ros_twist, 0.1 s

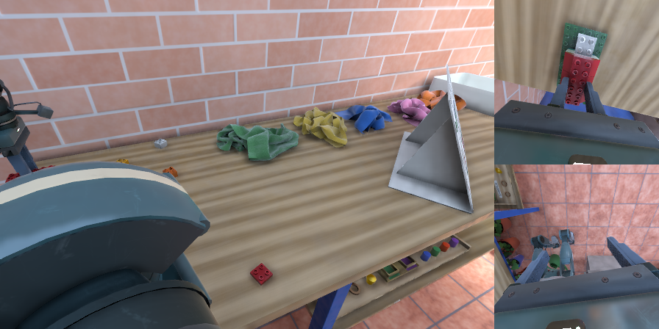R 330 -301 278, 0 0 -100, 0 -100 0, 110. L -67 773 97, 0 0 -100, -17 -98 0, 31. Base. Head 54 34. Camera 81 71 445, 49 67 -57, 81 -59 0

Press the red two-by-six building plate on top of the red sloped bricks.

right_twist: {linear: {x: 0.000, y: 0.000, z: 0.000}, angular: {x: 0.00, y: 0.00, z: 0.00}}
right_gripper: {position: 0.110}
left_twist: {linear: {x: -0.003, y: -0.002, z: -0.004}, angular: {x: -0.02, y: -0.02, z: -0.01}}
left_gripper: {position: 0.046}
cmd_vel: {linear: {x: 0.000, y: 0.000}, angular: {z: 0.00}}
head: {pan: 0.00, tilt: 0.00}
